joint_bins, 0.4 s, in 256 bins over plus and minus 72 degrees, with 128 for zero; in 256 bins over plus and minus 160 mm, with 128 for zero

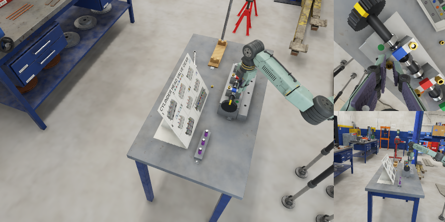R joints -69 110 77 83 -109 -104 -82, 716 226 183, 0 0 -100, 90 -44 0, 12. Torso joints 602. Base. Camera 499 1117 1107, 38 -47 -80, -80 -60 -3

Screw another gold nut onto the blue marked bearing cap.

129 123 123 128 133 123 214 14 128 128 128 128
